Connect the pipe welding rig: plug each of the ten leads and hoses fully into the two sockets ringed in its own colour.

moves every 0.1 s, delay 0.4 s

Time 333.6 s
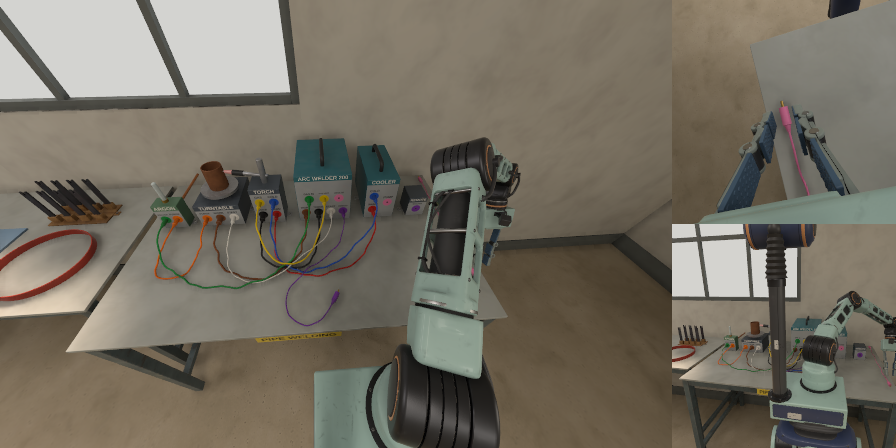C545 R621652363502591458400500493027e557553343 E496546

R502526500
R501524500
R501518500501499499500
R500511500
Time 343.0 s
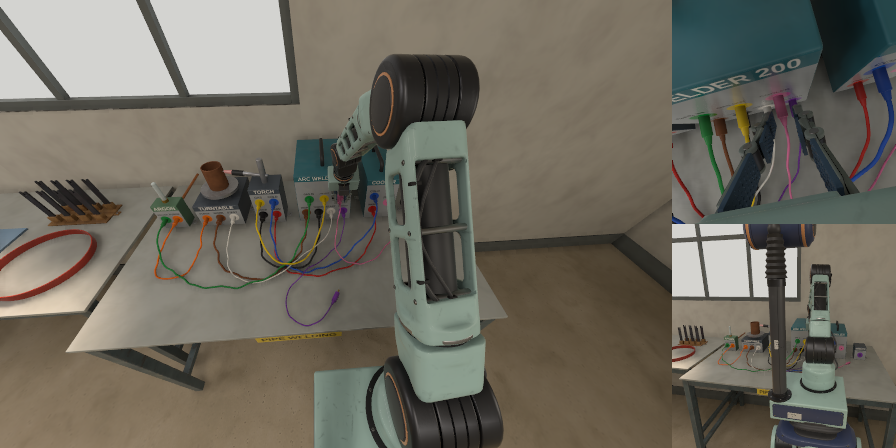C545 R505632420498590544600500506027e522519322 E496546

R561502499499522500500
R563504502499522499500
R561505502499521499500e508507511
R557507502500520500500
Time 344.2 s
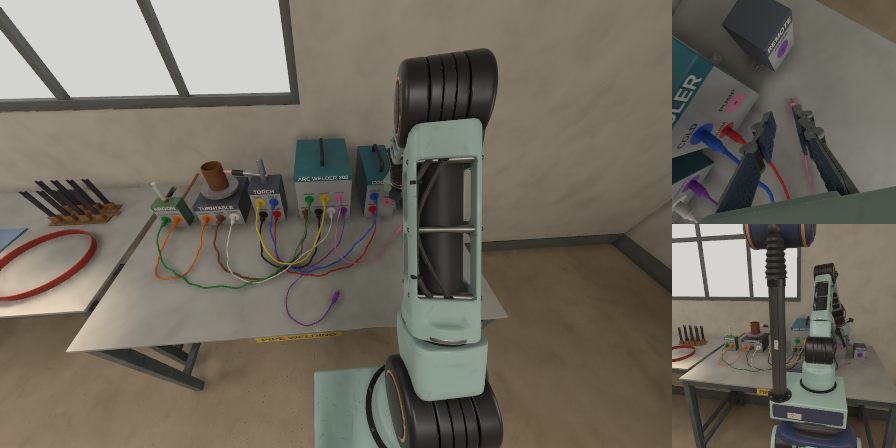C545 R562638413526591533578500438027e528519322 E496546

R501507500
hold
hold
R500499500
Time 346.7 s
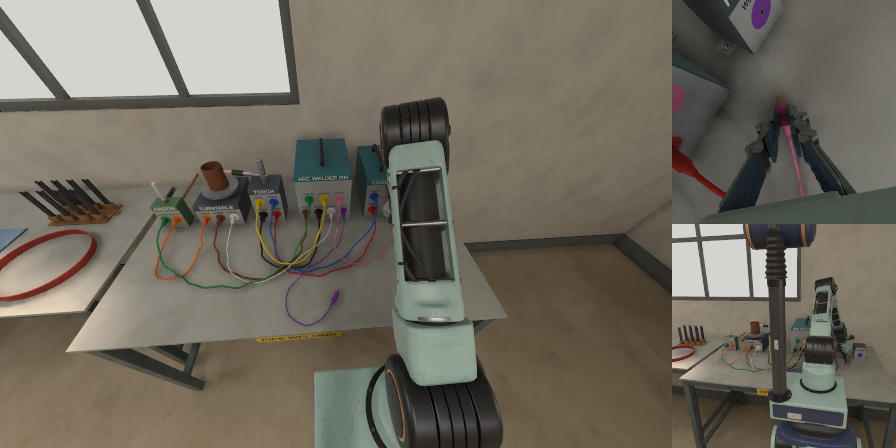C545 R565665413526591533578500438015e528534337 E496546

R500494500
R500486500500499500500
R498472501500497500500
R497461501500494500500
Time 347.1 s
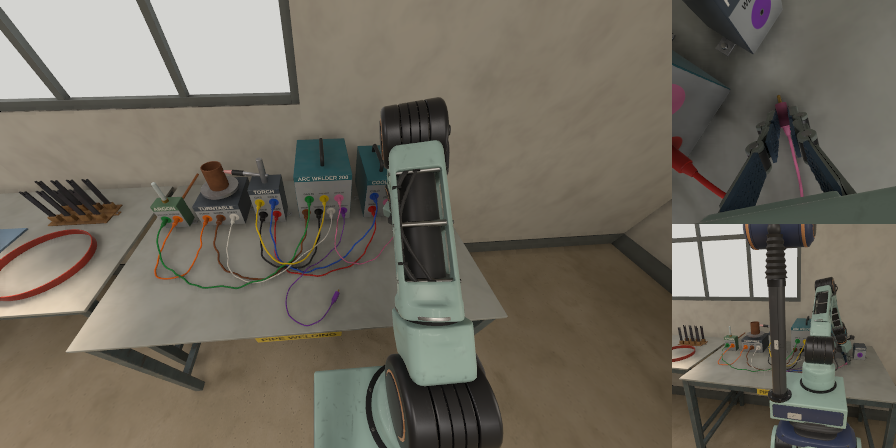C545 R565665413526591533578500438014e528534337 E496546

R494454502500489500500
R492457502500484500500
R489470503500477500500
R486485504499473501500
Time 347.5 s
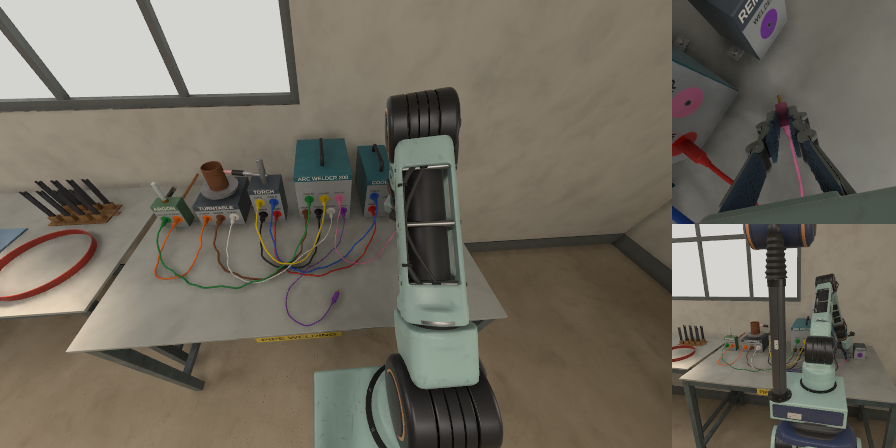C545 R565654413525590535581500442014e530527331 E496546

R485497506499471501500
R484503509500472501500
R487508512501478501500
R491511514501484501500
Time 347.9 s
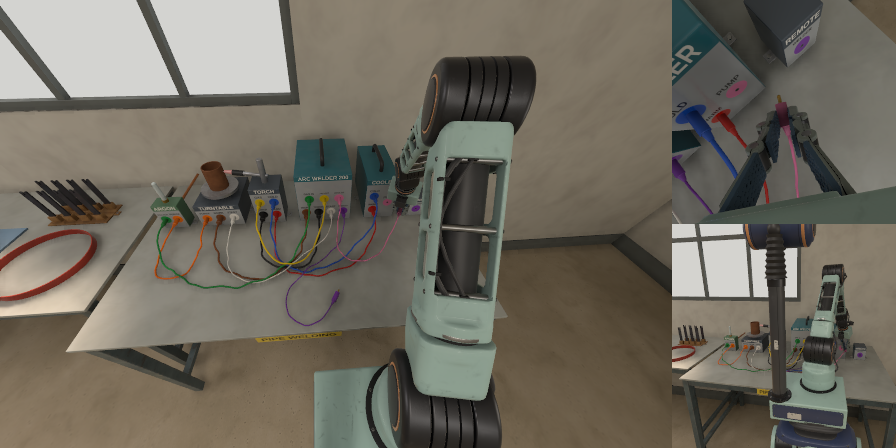C545 R561641414516590540594499465014e537519323 E496546

R495512512500491500500
R498509509500496500500
R498505505
hold
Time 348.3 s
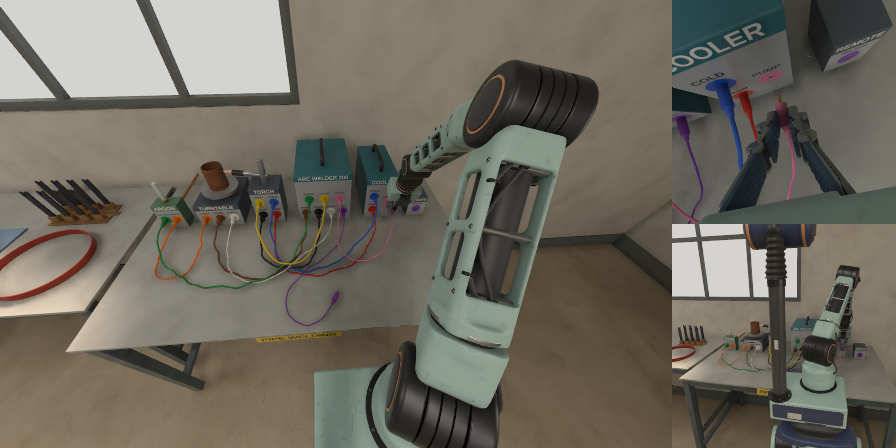C545 R555643418500591542600500501014e553521321 E496546

hold
hold
R502500503
R503499507
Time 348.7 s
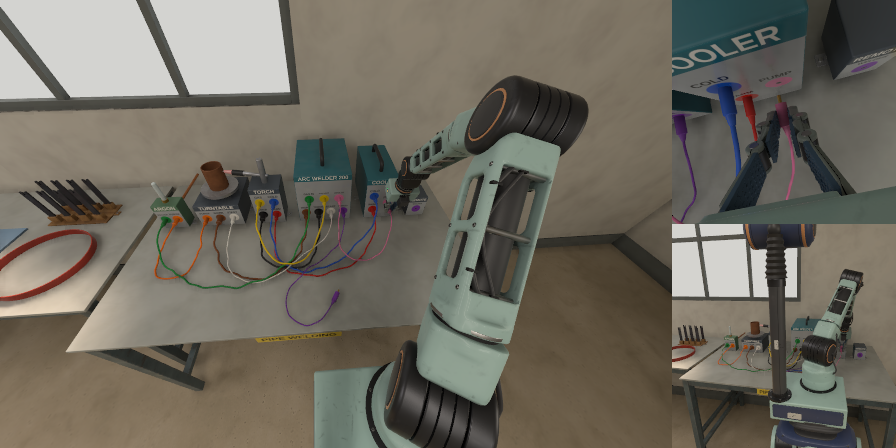C545 R554646421497591542600500507014e556526325 E496546

R502500508
R501500507
R500500507
R499500506
R499500507
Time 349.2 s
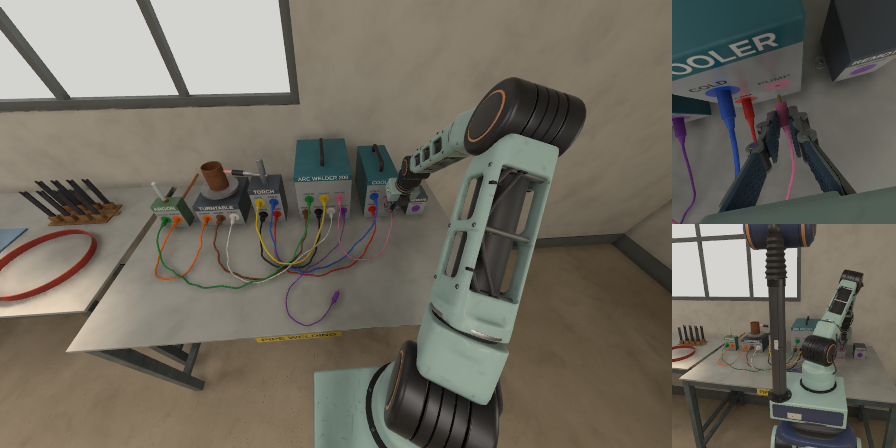C545 R555646423497591542600500507014e557527326 E496546

R500499507501500500500
R499499509502500500500
R498497512504500500500
R498496514505500500500
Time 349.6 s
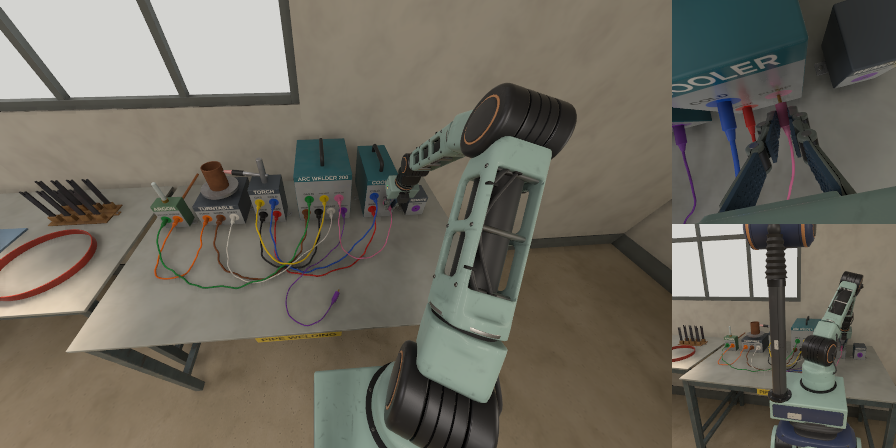C545 R555646426497591542600500507014e557529327 E496546

R498495516505500500500
R498495515505500500500
R498494516506500500500
hold
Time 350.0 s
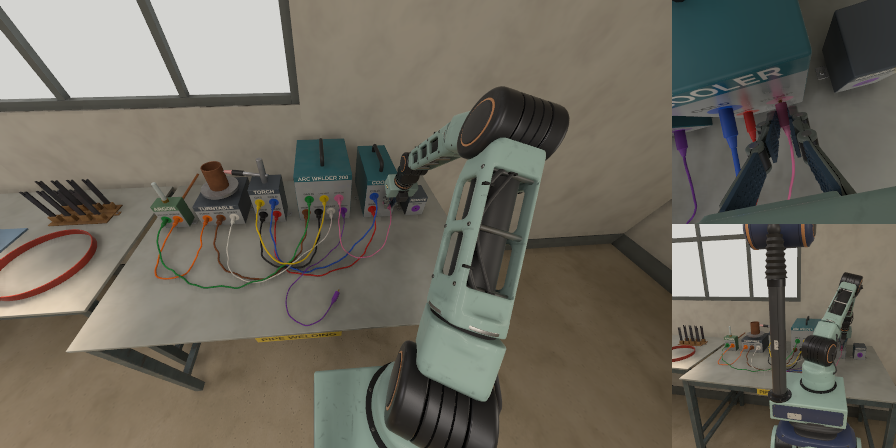C545 R554646428497590543600500507014e556530329 E496546

hold
R499497508502500500500
R500499502499500500512
R500499500499500500500
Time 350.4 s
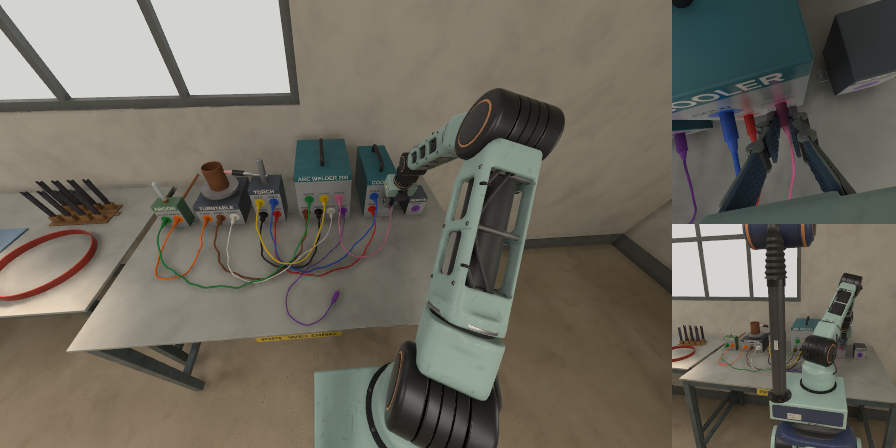C545 R554646429498590544600499507014e556530329 E496546

hold
hold
R500499499
R500496497
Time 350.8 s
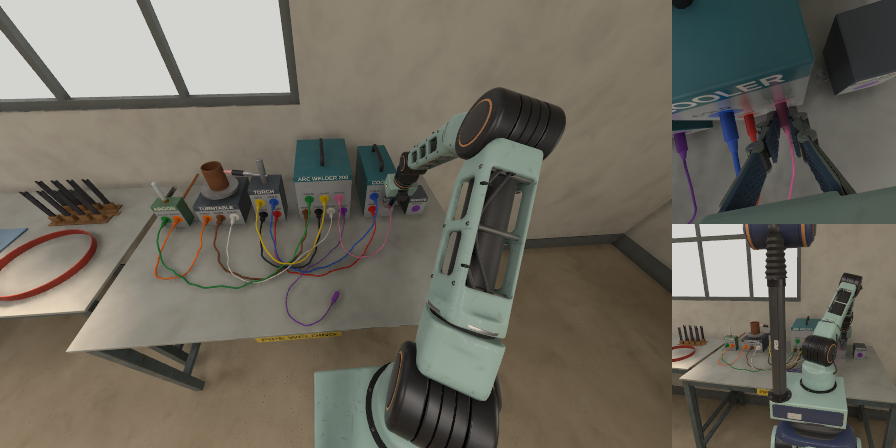C545 R555646429498591542600499507019e556530328 E496546

R499490493500501500500
R498480484500502500500
R496472473500502500500
R492470463500504499500e488467466
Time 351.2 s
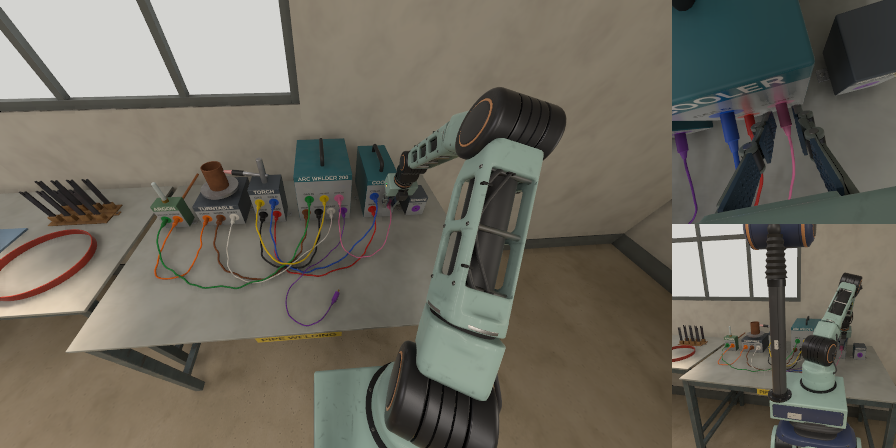C545 R555645428498591542600499507026e556529328 E496546

R488475456499506498500e480466464
R479485452499507498500e470469466
R473498451499508499500e463476472
R468508451499508498500
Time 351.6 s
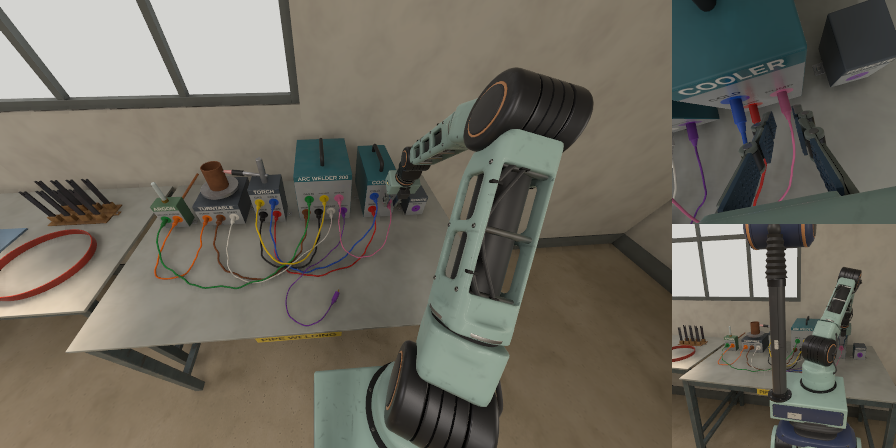C545 R553638421499590543600499505026e554522321 E496546

R467513453499508498500e458487481
R465515452499509498500e462491483
R465515452499509498500e465494483
R465515453499509498500e468496485
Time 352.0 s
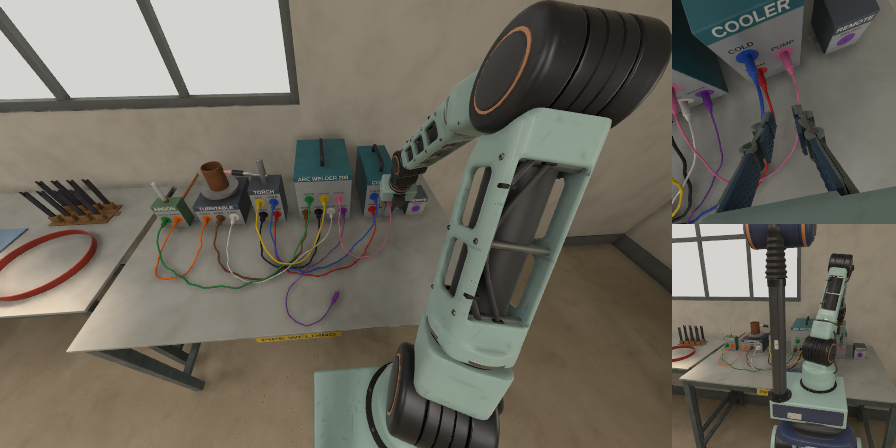C545 R545631402505590543600497495026e542509307 E496546

R464516454499509498500e469498486
R464516453499509498500
R463517451499509498500
R464517450499509498500
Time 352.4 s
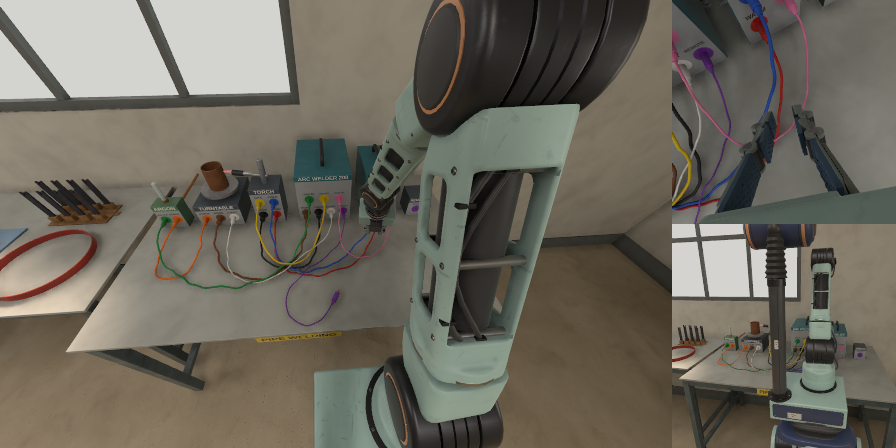C545 R530637381513590541598494482026e525504299 E496546

R465516452499509499500
R467515456499508499500
R473513463499507499500
R480510473499505500500
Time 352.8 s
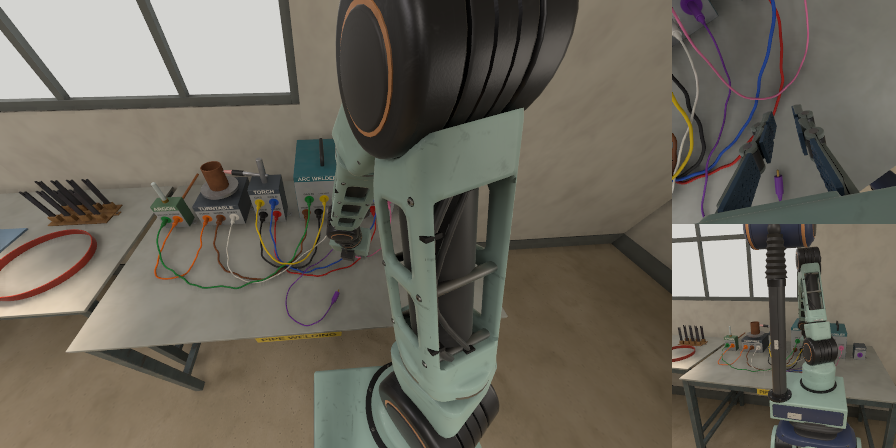C545 R514644360521590539595491470026e511504292 E496546

R488506484499503500500
R494503493499502500500
R498501498
hold
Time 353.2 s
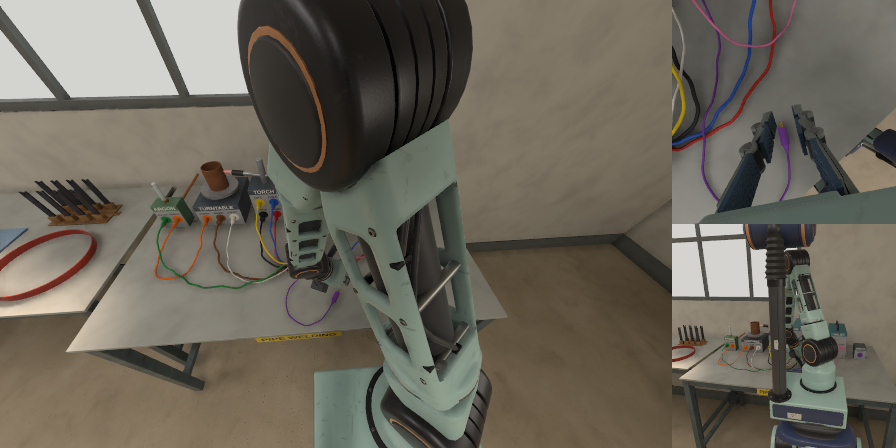C545 R501650342527589535591489459026e500506289 E496546

R500500500
hold
R499504500
R498509500500499500500
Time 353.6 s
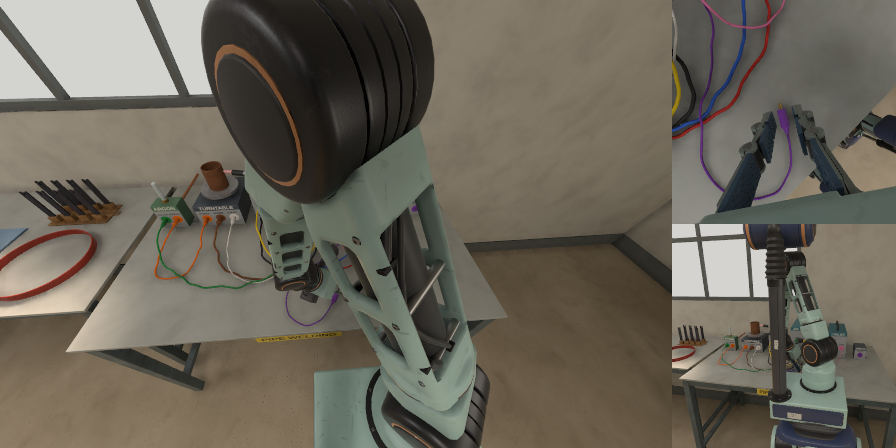C545 R497652337529590534589488456026e498507288 E496546

R498518500500498500500
R498525499
R499524499
R500519499500499501500
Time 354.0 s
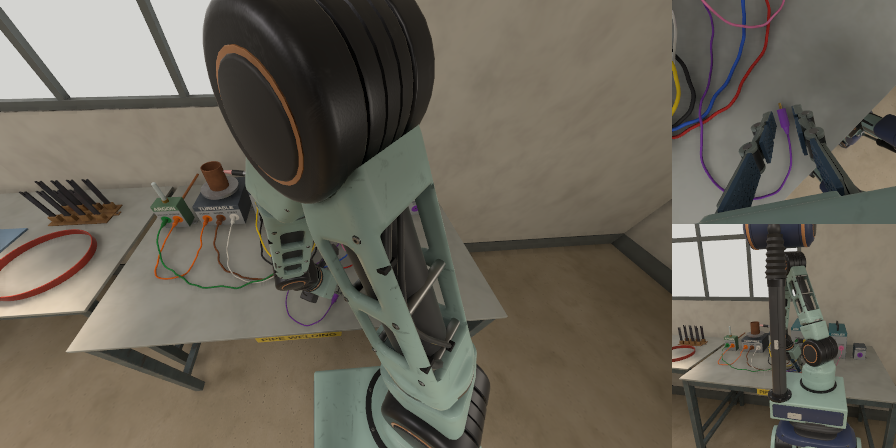C545 R497653337528590534589488456026e496508289 E496546

R501513499
R501508499
hold
hold
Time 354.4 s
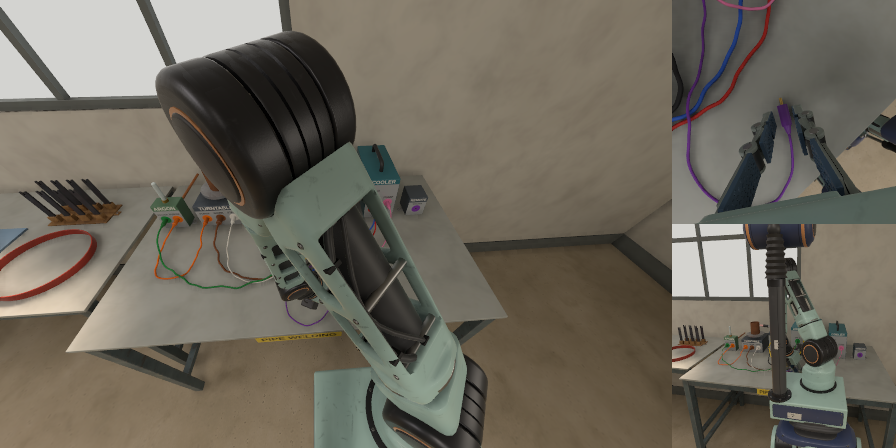C545 R496661337528590534590488458026e487514292 E496546

hold
R500500500500500500474
hold
hold
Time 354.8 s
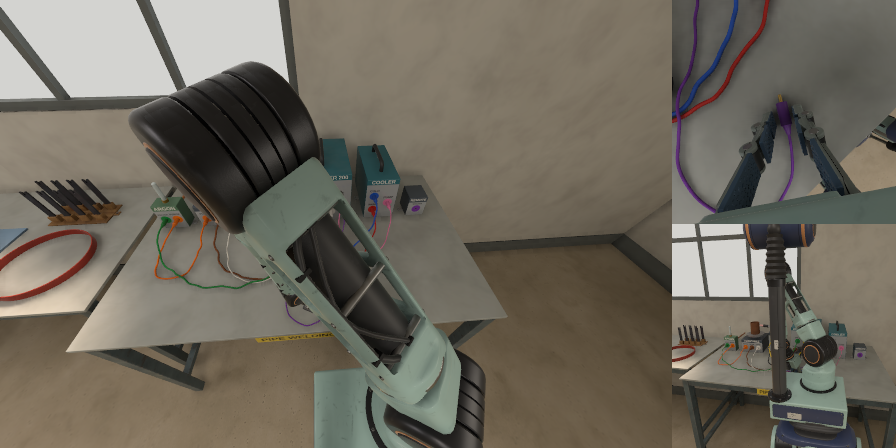C545 R497665337527590534590489459026e482517292 E496546

hold
hold
hold
hold
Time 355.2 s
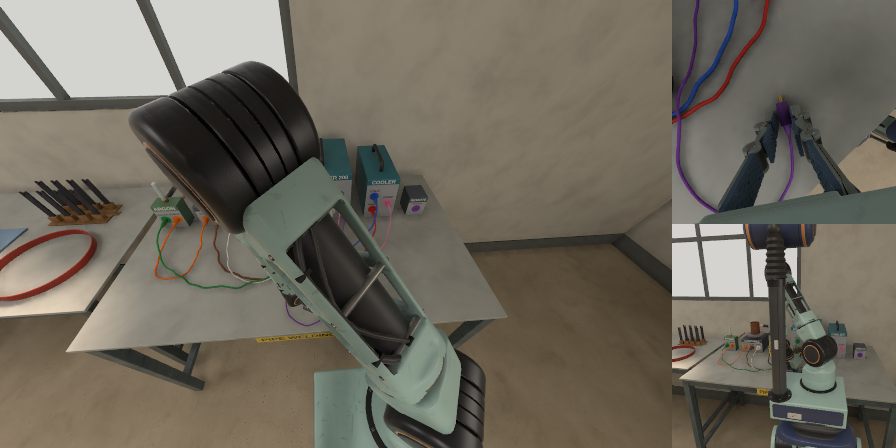C545 R497665337527590534590489459015e482517292 E496546

hold
R502496502
R504490504
R512482511500498500500
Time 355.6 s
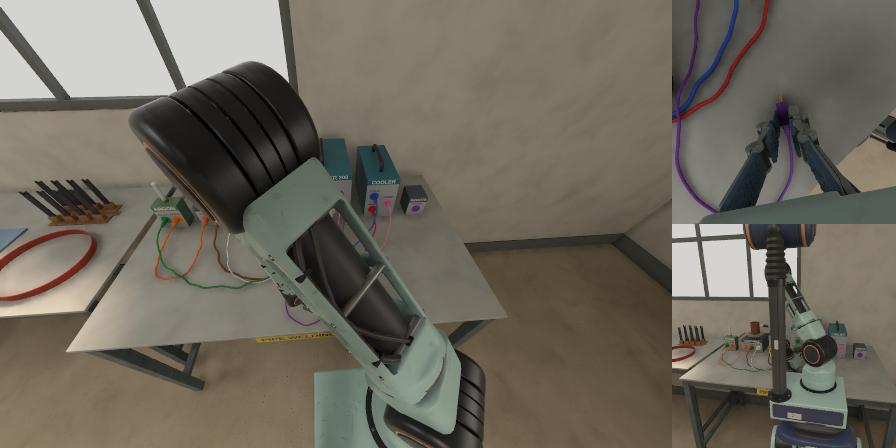C545 R497665337527590534590489459014e482517292 E496546

R522476519500496501500
R533475530500494501500
R541477537501493501500
R545481541501493501500
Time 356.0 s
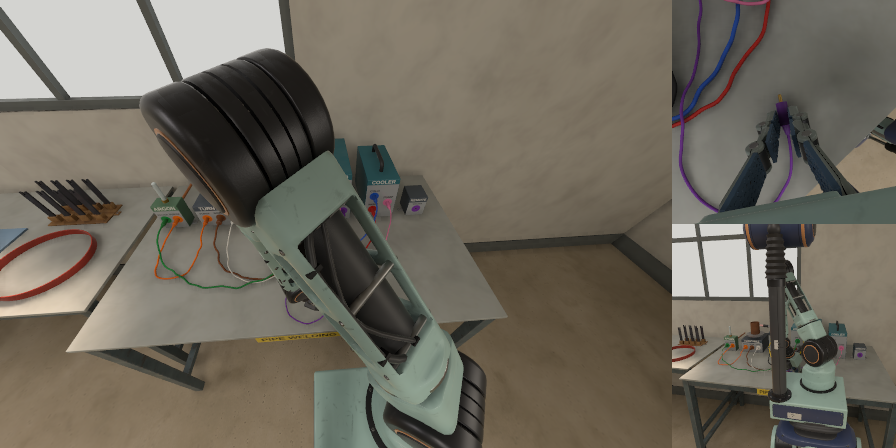C545 R498662338527590534591489459014e484515292 E496546

R545483540501493501500
R535487532501494501500
R523491522
R517493516501498500500
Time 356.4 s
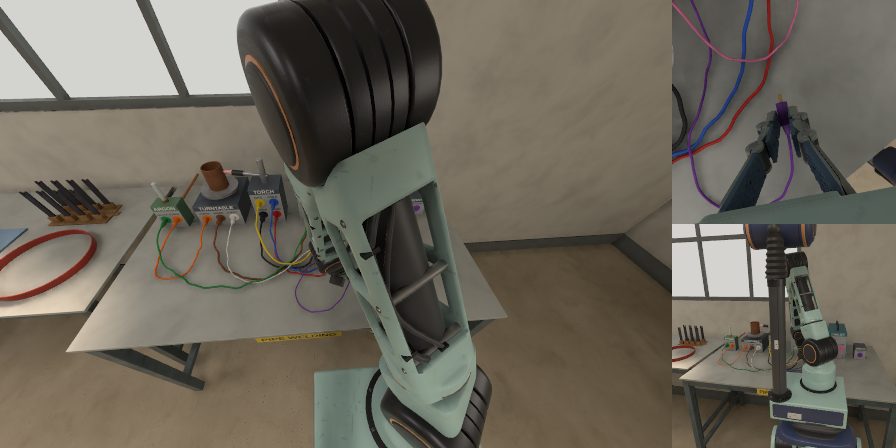C545 R513652351521590537594491468014e499508293 E496546

R516494516500497500500
R517494517500497501500e518499508
R518495517500497501500e535497510
R521493519500497501500e542497508
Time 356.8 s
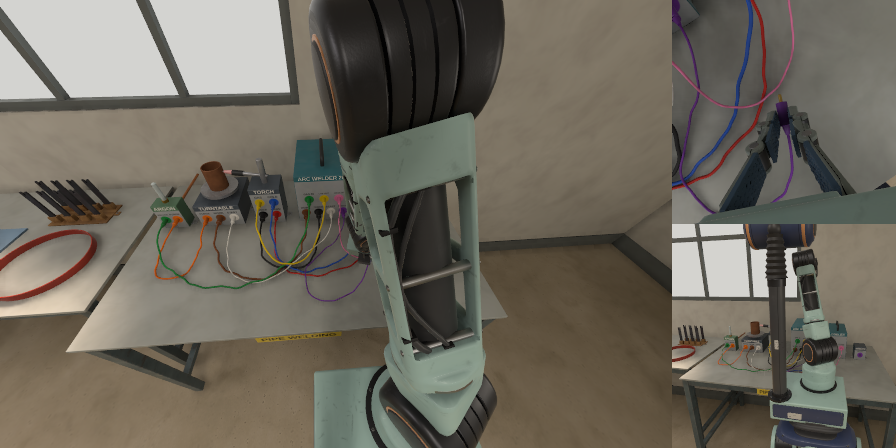C545 R527647364517590539596493474014e508506296 E496546

R522493520500496501500
R522492521500496501500
R525492522501496501500
R528492524501496501500e537503505
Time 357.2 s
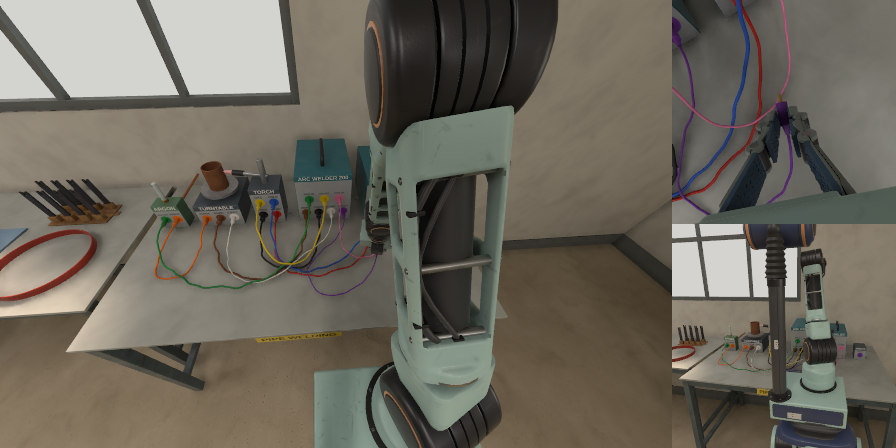C545 R537645372514591540598494479014e521506300 E496546

R529491526500496501500e537505504
R531490528500495501500e539508504
R539488534501493502500e546512504
R545487540501493502500e554518504
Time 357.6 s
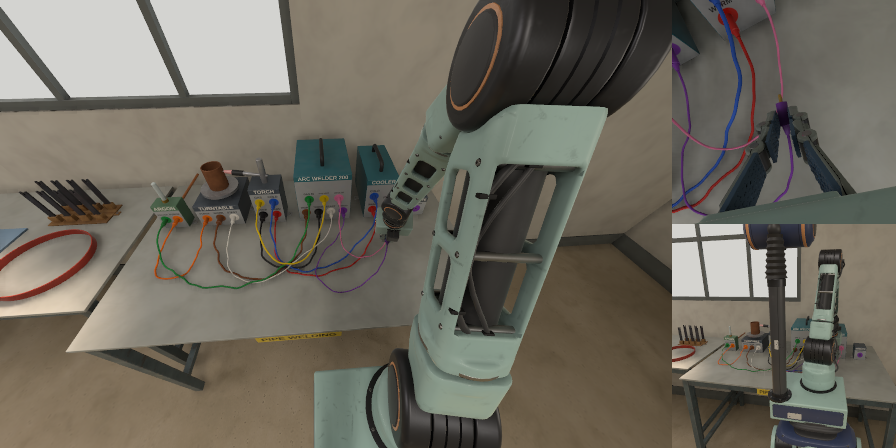C545 R547641382511590541599495485014e538506303 E496546

R548486543501492502500e557524505
R548487542501492501500e551528507
R542494538501494501500
R534503533501495501500
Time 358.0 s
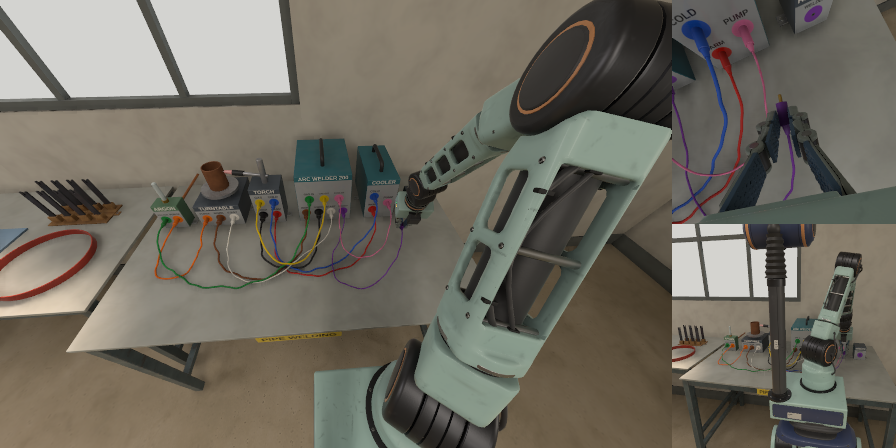C545 R563636397505591541600497493014e559512305 E496546

R522516525501496500500
R513526519
R507533515501499499500
R505535513501499500500
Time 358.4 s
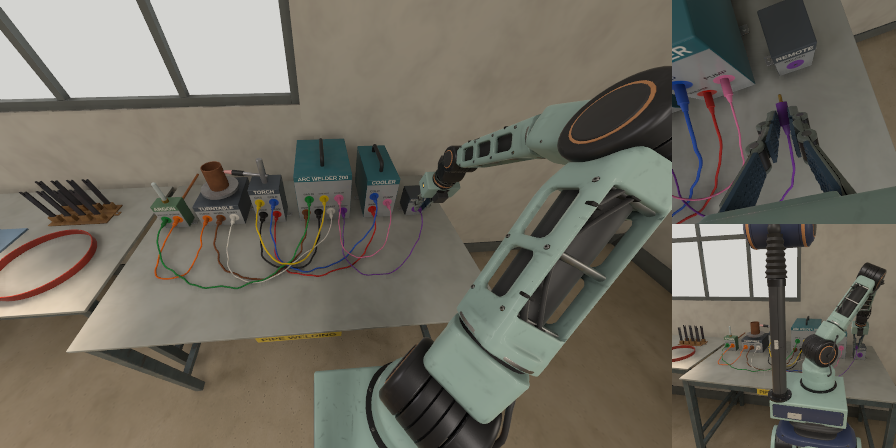C545 R580633412499591541600500502014e574521307 E496546

R503534511
R503530509
R502520507
R501513504500499499500
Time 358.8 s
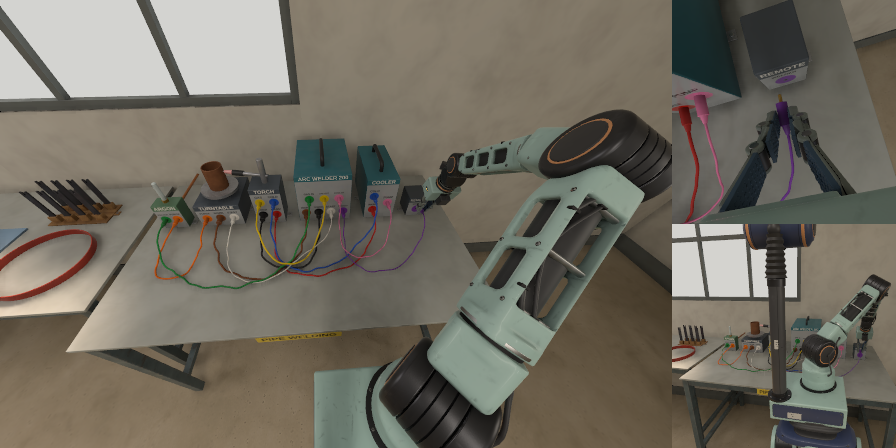C545 R586645420498591542600500506014e582533315 E496546

R501506501
hold
hold
R503499504501498500500
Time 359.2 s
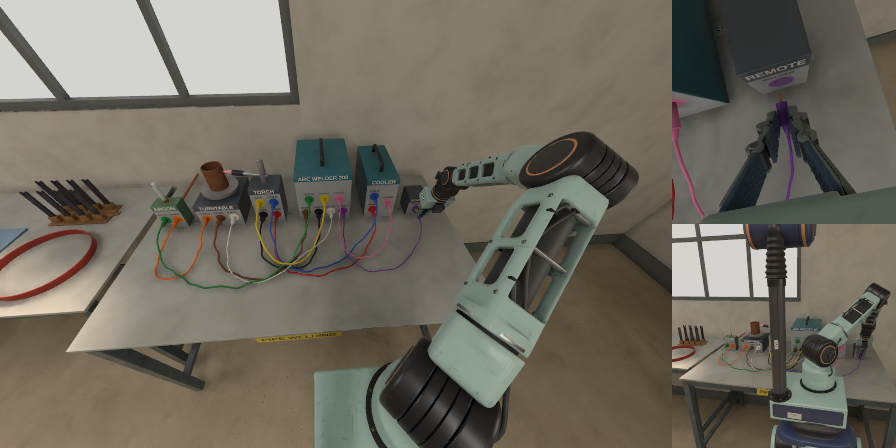C545 R587657423497591542600500507014e584543322 E496546

R505499508501497500500
R505500508
R501500507500499500500
R499500507
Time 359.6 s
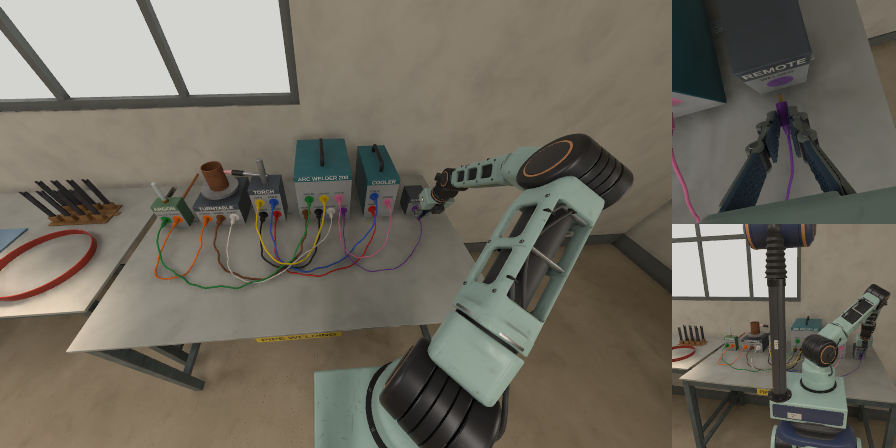C545 R588657424497590543600499508014e584544322 E496546

R499500507
R500500507
R499499508501500500500
R498498511503500500500
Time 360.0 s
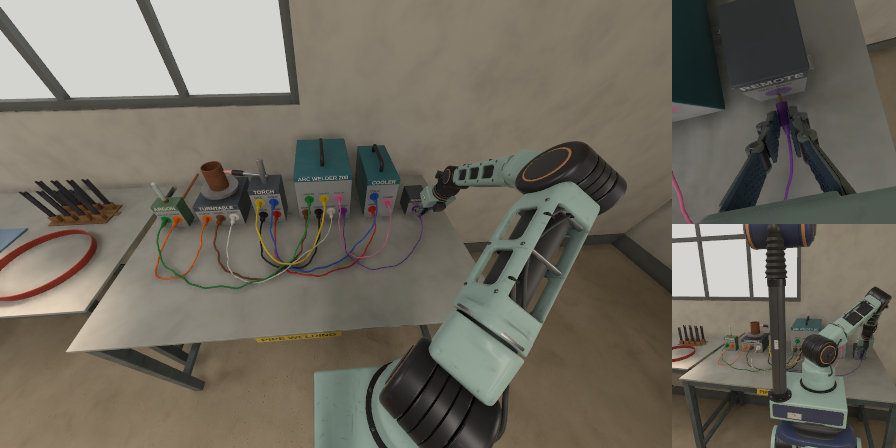C545 R589657427496590543599499510014e585547323 E496546

R498497513504500500500
R497496515505500500500
R496495518506500500500
R496495518506500500500
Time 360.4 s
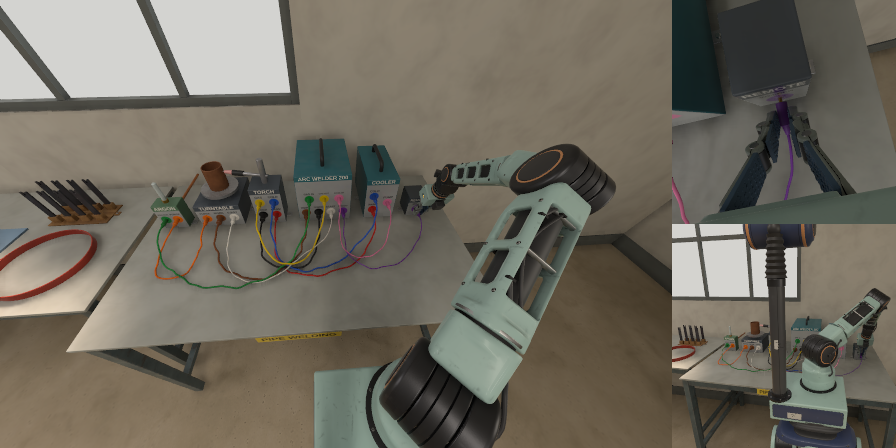C545 R589657430496590543599499510014e585549325 E496546

R496494518
hold
hold
R498497509504499500500
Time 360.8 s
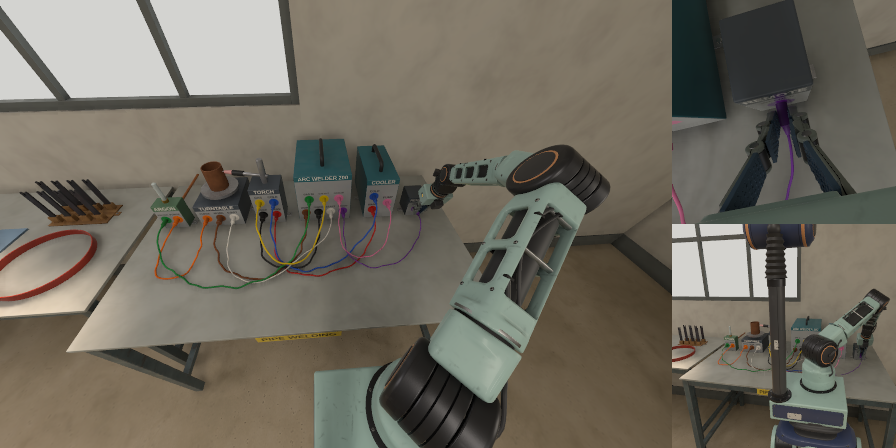C545 R588657431497590544600499510014e584549326 E496546

R500499502501499500512
R500500500500500500500
hold
hold
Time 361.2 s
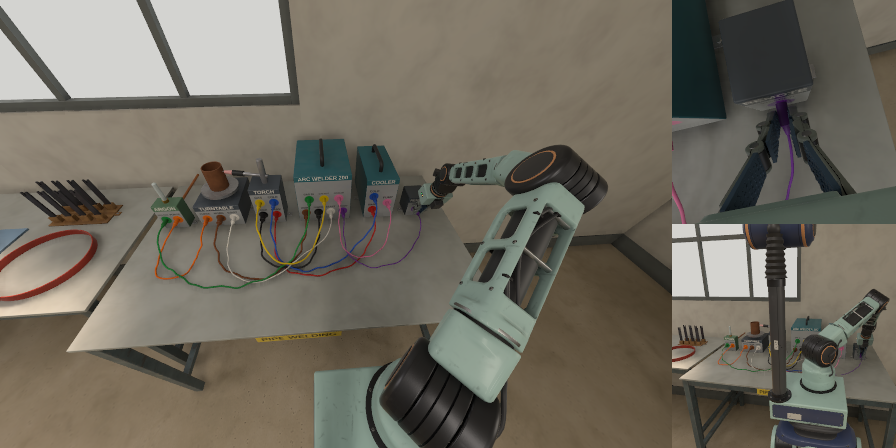C545 R588657431497590543600499510014e584549326 E496546

R501499499
R500495497
R500490494e505494491
R501480486e506485484
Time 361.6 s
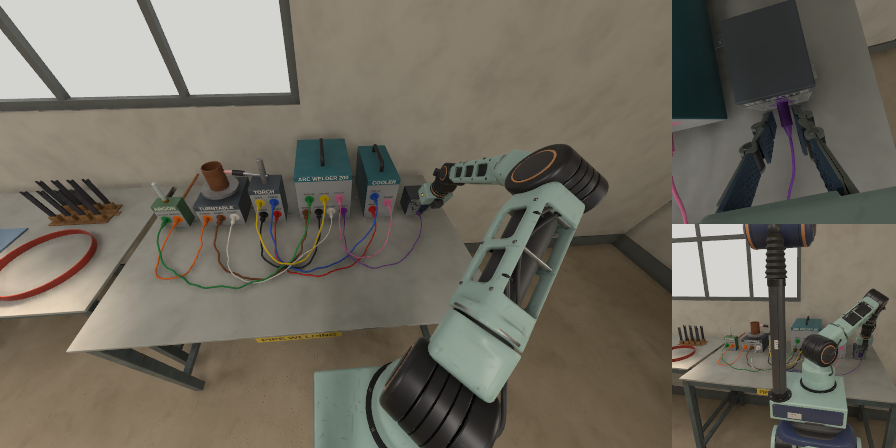C545 R588657431497590543600499510027e584549326 E496546

R503471478e504474477
R502463468e502465469
R503459462500499501509e500462462
R503457459e498463458
